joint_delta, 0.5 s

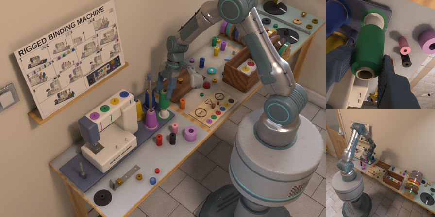R joints -19 34 111 31 43 -111, 465 242 168, -18 30 -94, -95 -28 9, 40. Torso joints 188. Base. Camera -504 868 1341, 57 -36 -74, -53 -85 0

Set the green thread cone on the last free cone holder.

R499558497527454462491 B500500500
